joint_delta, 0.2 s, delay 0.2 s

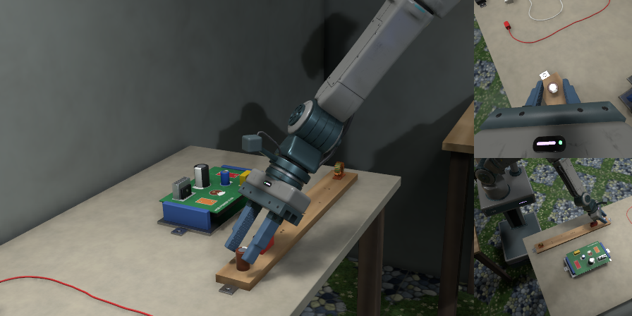R joints -65 55 -19 92 112 22 67, 464 575 48, 26 61 -75, 92 -39 0, 39. Torso joints 530. Camera -1 1240 490, 54 -77 -34, -83 -56 -4

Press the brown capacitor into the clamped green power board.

R497513496498528506477500
